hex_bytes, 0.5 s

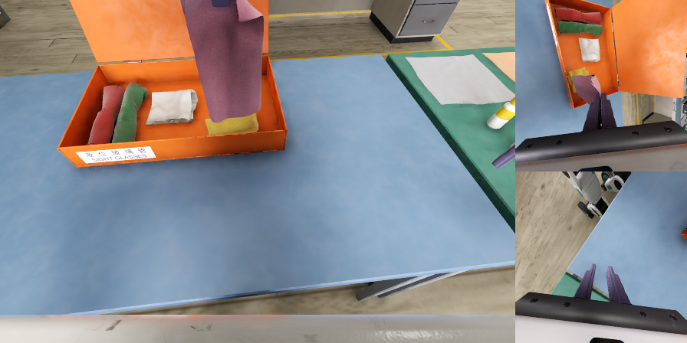R 358 264 193, 0 100 0, -55 0 83, 27. L -51 126 385, -6 83 56, -9 -56 82, 3. Base. Head 0 55. Camera 461, 0 82 57, 100 0 0

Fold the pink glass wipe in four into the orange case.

800800800800800800CA57C67B0A56800800800FD3800800800800800
